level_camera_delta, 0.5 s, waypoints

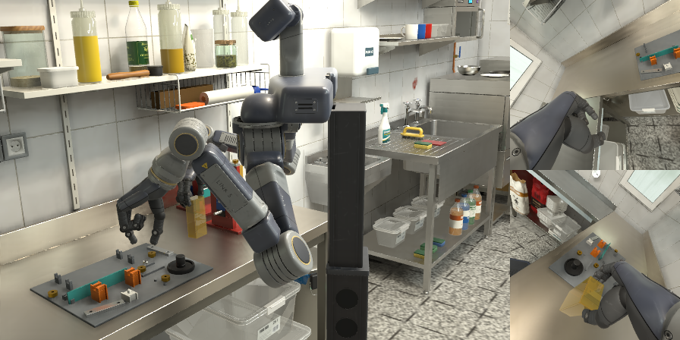R -230 579 1783, 5 100 -7, -55 -3 -83, 53, tips 15 14 124, 24 81 125, 7 81 125, -10 43 56, -22 42 51. L -236 406 1012, 0 100 0, 98 0 -18, 15, tips 15 -26 124, 15 -68 125, 6 -43 74, -10 -40 66, -22 -39 60. Base. Camera 768, -1 26 97, 100 3 0

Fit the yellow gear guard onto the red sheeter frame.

R514525543500510500485t501523496i499489499m500487497r500500500l500500500 L499500500500500500500t500500500i500500500m500499500r500500500l500500500 B500500500
